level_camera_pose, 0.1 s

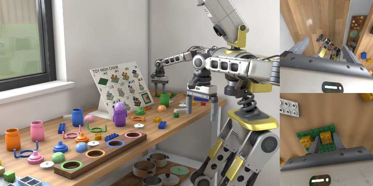R 137 521 2193, 0 100 0, -90 0 43, 43. L 237 373 1202, 0 100 0, -64 0 77, 110. Base. Camera 545, 0 23 97, 100 0 0
R534630798500600500410500543043 L559593551500600500436500577110 B500500500

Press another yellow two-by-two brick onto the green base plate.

L559593550
